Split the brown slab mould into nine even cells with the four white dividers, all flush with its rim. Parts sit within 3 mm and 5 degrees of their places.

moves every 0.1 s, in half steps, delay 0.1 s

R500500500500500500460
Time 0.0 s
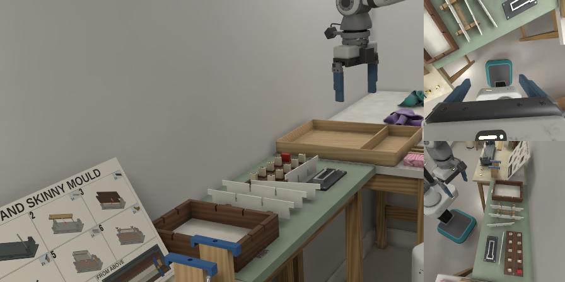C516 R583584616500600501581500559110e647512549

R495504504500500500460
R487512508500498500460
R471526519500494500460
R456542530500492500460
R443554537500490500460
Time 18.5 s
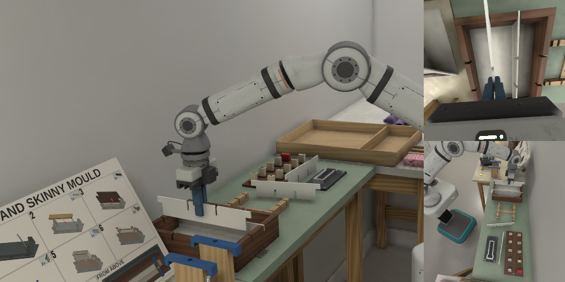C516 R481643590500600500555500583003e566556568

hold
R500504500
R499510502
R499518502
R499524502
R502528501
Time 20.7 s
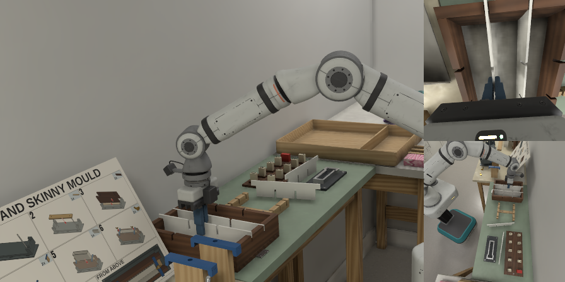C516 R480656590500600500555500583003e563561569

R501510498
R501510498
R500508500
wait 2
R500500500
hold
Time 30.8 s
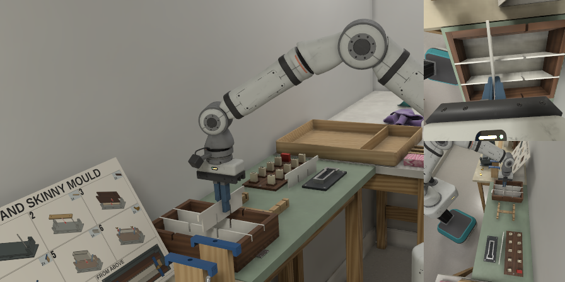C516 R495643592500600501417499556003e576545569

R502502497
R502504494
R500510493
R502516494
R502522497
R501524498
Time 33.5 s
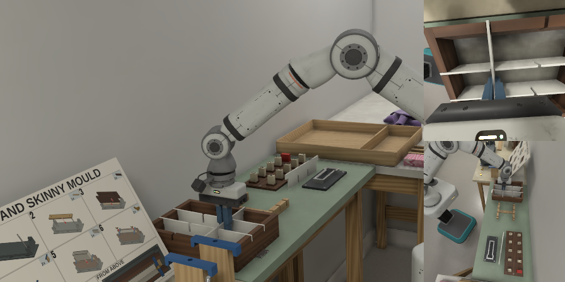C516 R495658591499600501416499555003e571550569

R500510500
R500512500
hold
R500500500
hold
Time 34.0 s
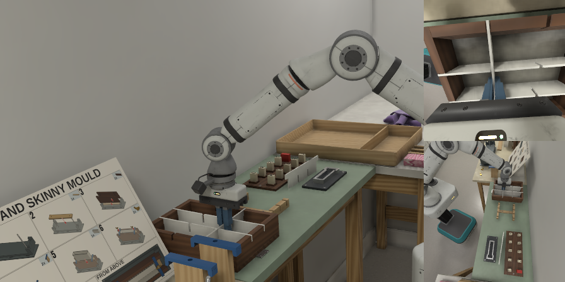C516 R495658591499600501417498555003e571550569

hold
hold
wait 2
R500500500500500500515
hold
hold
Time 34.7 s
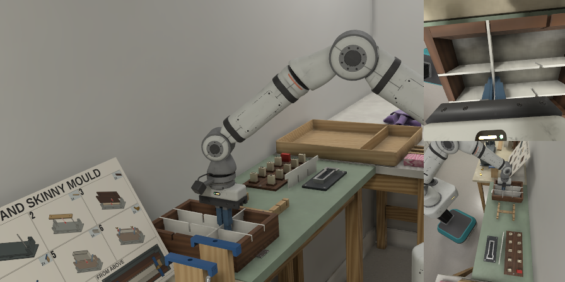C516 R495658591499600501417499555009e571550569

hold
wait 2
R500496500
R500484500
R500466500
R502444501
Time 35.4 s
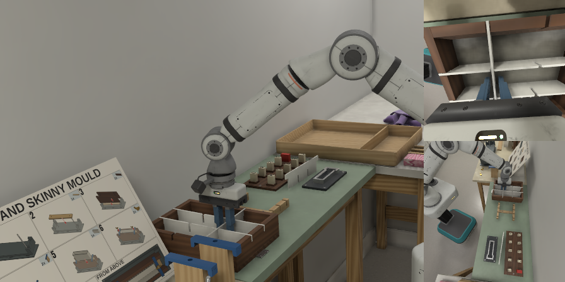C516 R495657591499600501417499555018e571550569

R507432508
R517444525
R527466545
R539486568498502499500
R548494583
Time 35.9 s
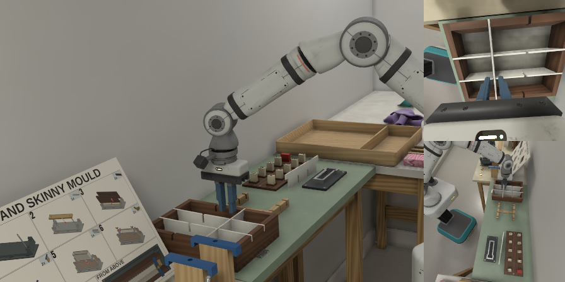C516 R498644596499600501417498555018e577543570

R555498590500502500500
R557500592
R556500593500502500500
R556500593
R554500592501502498500
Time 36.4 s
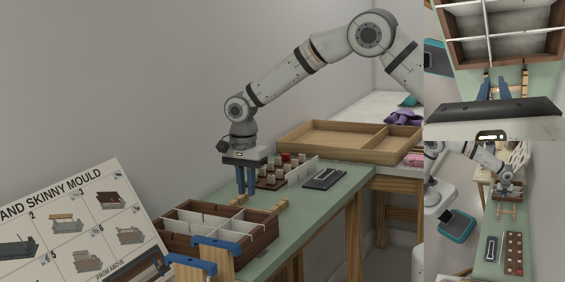C516 R514643623499600501418499557018e586540584

R554500592501502498500
R556500593500504500500
R556500593
R556500593
R554498592
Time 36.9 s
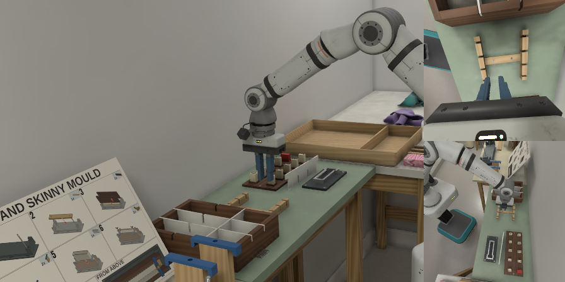C516 R527643645499600500419499558018e591541593

R556500593500502500500
R557500591
R556500593501502498500
R554500592501502498500
R554500592500502500500
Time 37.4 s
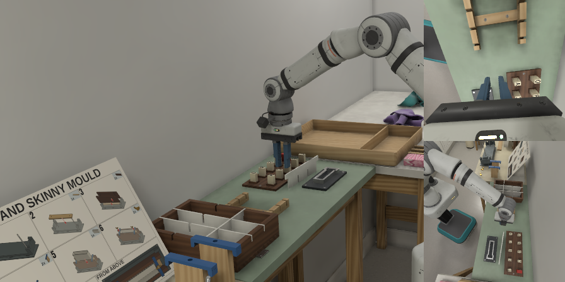C516 R542643670500600500420499559018e597546606

R556500593500502500500
R556500593
R552500588500502500500
R547502577
R540506567503502500500
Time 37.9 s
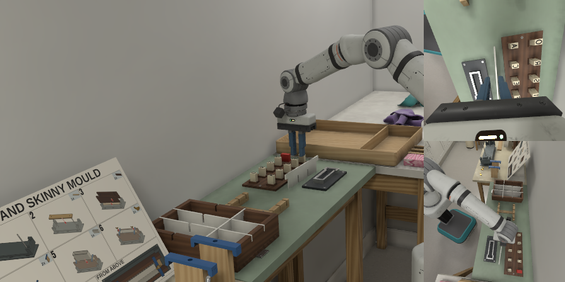C516 R557643695500600500421500561018e603556619

R530510550503502500500
R521514535
R511516518
R504516508
R502512501
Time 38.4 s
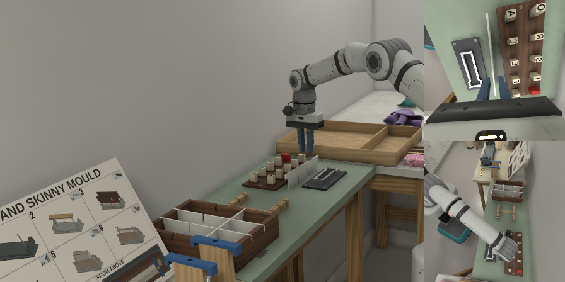C516 R564646707500600500421500562018e606564627

R500508500
R500506500
hold
hold
hold
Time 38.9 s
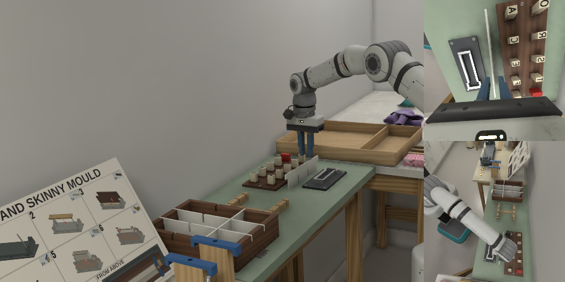C516 R564649707500600501421499562018e606565627

R492508487
R486520475
R483532470
R485540474
R489542482
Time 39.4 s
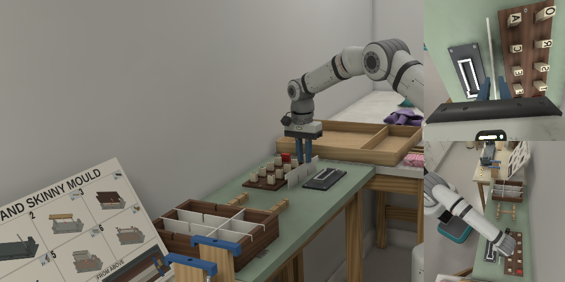C516 R561654702500600501421499562018e604564625

R493538490
R496528495
R498518499
hold
hold
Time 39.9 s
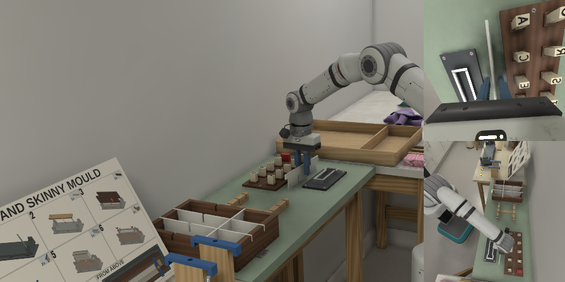C516 R560662700500600501421499562018e602566626

hold
hold
R501500498500500500482
hold
hold
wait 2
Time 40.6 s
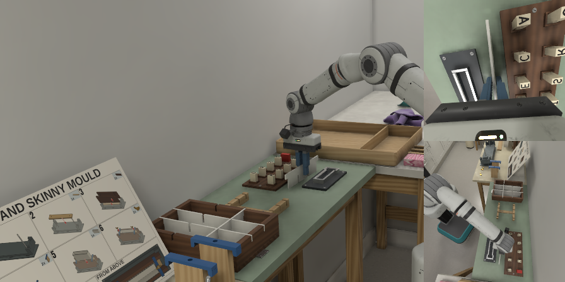C516 R560662700500600501421499562005e602566626

hold
R500498500
R500486500
R500470500
R500442500
R500422500
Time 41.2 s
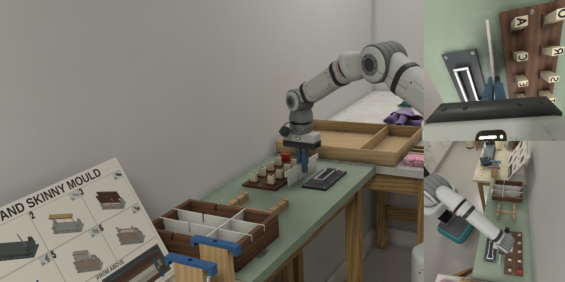C516 R560659700500600501421499562003e603564625

R497414498
R494424491
R481448476
R465472457498498499500
R447490436
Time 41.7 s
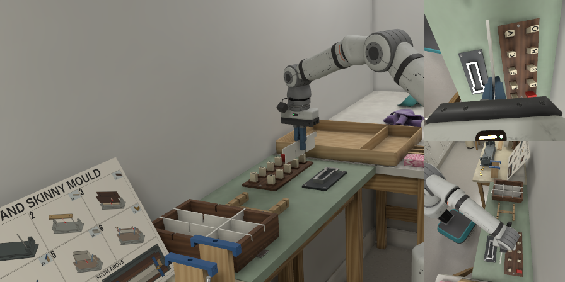C516 R558640698500600501421499562003e604557620

R435496423500498500500
R430500416
R430498416
R430500416499498502500
R430498416
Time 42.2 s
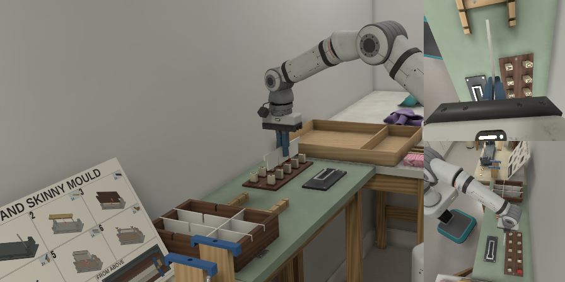C516 R539639676500600501420500560003e595549607

R430500413500498500500
R430500413
R428498415500498500500
R430498416
R430500416499498502500
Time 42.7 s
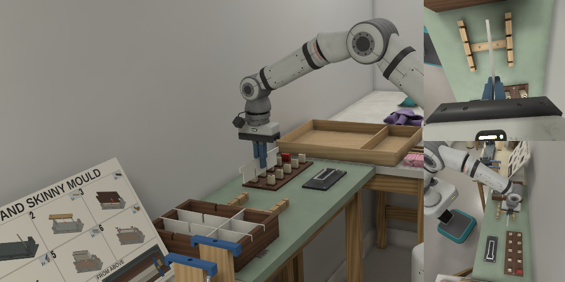C516 R522639656500600501419499559003e588548598

R430500416
R430498416500498500500
R430498416500496500500
R430500413
R428500415
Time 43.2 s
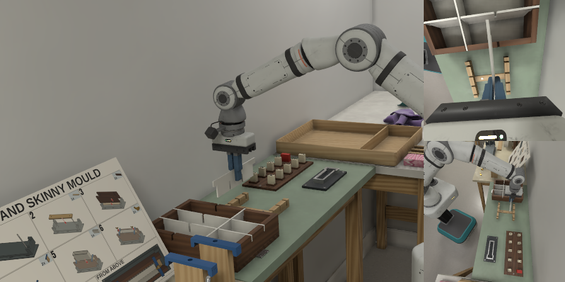C516 R503639633500600501418499557003e579550588

R430500416
R432500417500498500500
R439502425
R447504436499498502500
R460506453
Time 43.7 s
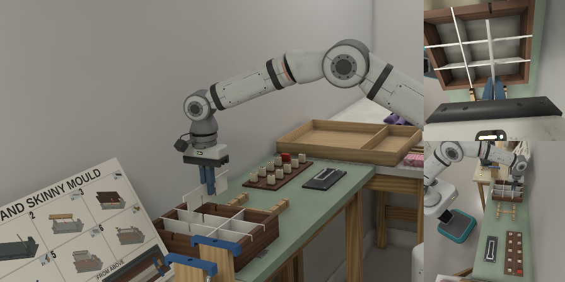C516 R483639609500600501417499556003e567558577

R472508464
R483510480
R493512490
R498510499
R500508500
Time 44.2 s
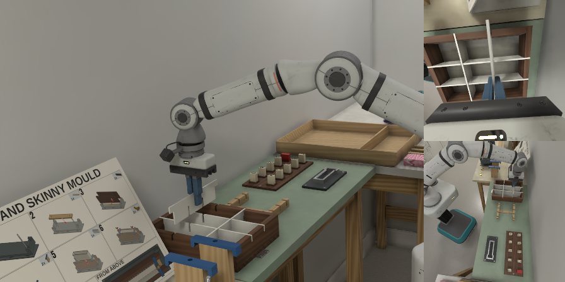C516 R478641603499600500417499556003e564562575

hold
R502502501
R502502501
hold
hold
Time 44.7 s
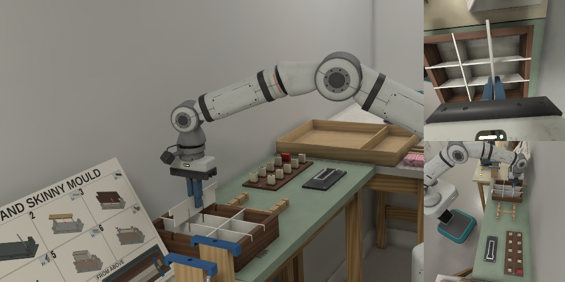C516 R478643603499600500417499556003e564562575

hold
R500502500
R500508500
R500518500
R501526498
R500528500
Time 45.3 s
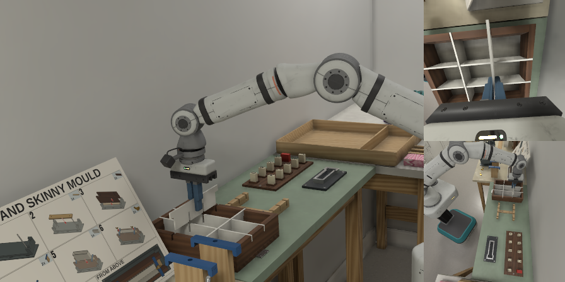C516 R478646603499600500417499556003e564563575

R500526500
R500518500
R500510500
R500504500
hold
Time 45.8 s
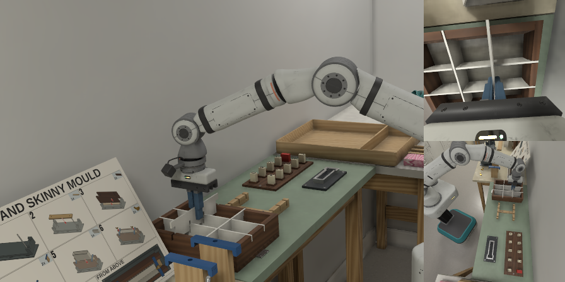C516 R477651603499600500417499556003e563565575

hold
hold
R501502498
R501506498501498498500
R500510500
R500510500
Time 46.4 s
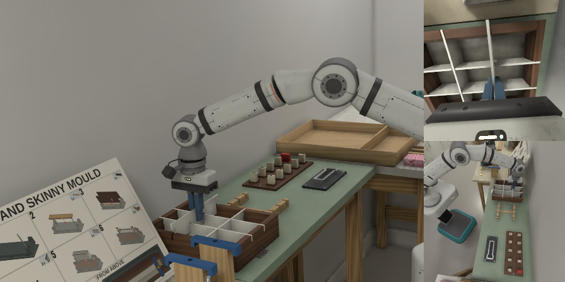C516 R478652603500600501416499555003e562565575

R500510500
R500510500
R500510500
R500510500
R502510501
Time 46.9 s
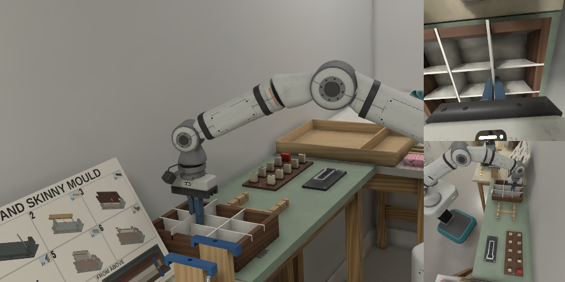C516 R478655603500600501417499555003e561567575

R500510500
R500510500
R500510500
R501510498
R500510500
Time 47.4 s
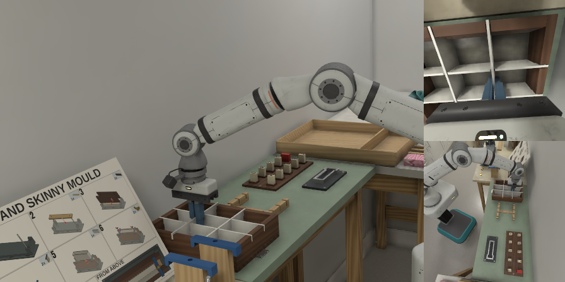C516 R478658603500600501417499555003e561568576

R500508500
hold
hold
R500500500500500500500
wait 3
R500500500500500500527
hold
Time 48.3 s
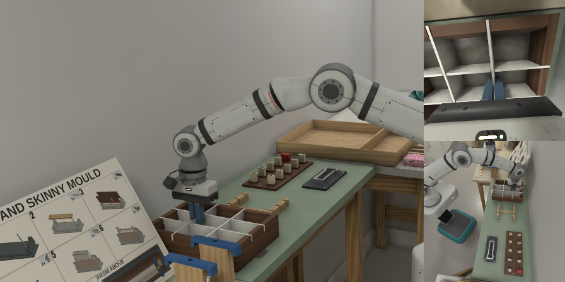C516 R477659603499600500417499555003e561568576

hold
hold
hold
hold
R500496500
R500486500
